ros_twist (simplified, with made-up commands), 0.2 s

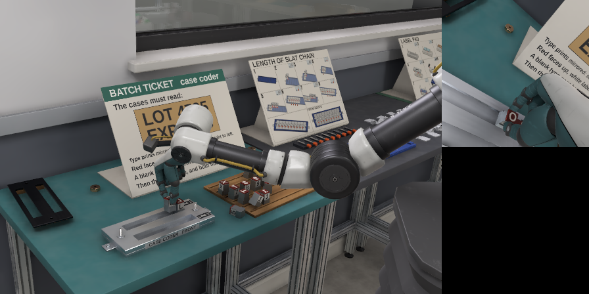R 616 -289 58, -11 9 -99, 72 -68 -14, 5, tips 16 33 124, 18 61 126, 7 45 62, -10 43 56, -22 42 51. Base. Camera 335 744 637, 14 -91 -38, -98 -17 5

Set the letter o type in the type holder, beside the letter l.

twist: {linear: {x: -0.004, y: -0.004, z: -0.023}, angular: {x: 0.00, y: 0.02, z: -0.04}}
gripper: {position: 0.000}
thumb: {thumb_x: 0.000, thumb_y: 0.000, thumb_z: 0.000}
index: {index_x: 0.000, index_y: 0.000, index_z: 0.000}
middle: {middle_x: 0.000, middle_y: 0.000, middle_z: 0.000}
ring: {ring_x: 0.000, ring_y: 0.000, ring_z: 0.000}
little: {little_x: 0.000, little_y: 0.000, little_z: 0.000}
cmd_vel: {linear: {x: 0.000, y: 0.000}, angular: {z: 0.00}}
